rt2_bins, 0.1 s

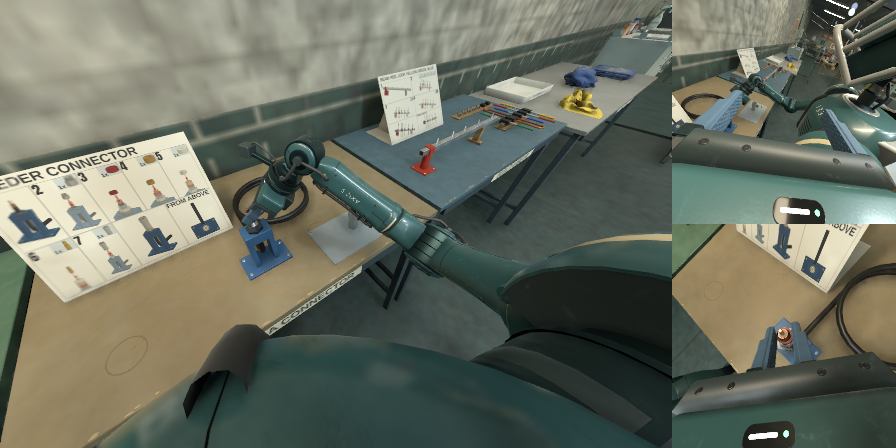R 521 27 176, 23 64 -73, 94 -35 -1, 21. L 167 252 498, 45 -89 -7, -89 -45 9, 110. Base. Head -21 47. Camera 104 -28 537, 64 -24 -73, -35 -94 0

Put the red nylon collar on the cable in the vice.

0 128 128 128 128 128 128 254 128 128 128 128 128 128 0 128 128 128 128 128
